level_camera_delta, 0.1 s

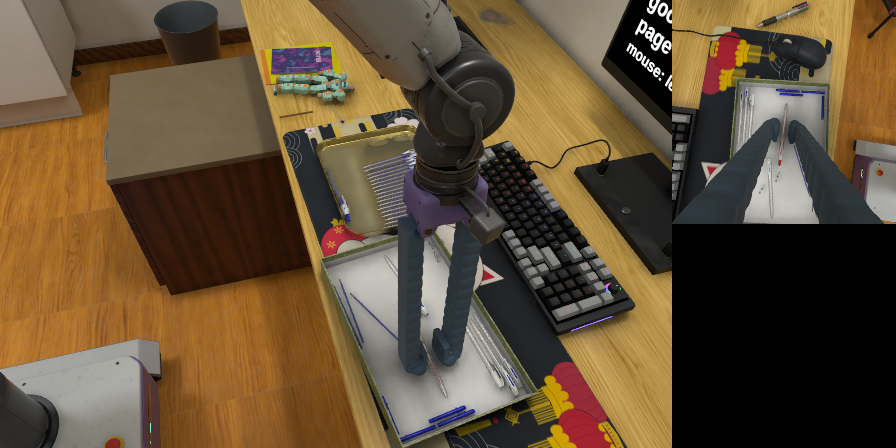R 131 693 332, 6 98 -17, -96 0 -29, 20. Camera 725, -1 77 63, 100 1 0

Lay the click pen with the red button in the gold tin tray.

R500508500500500500490
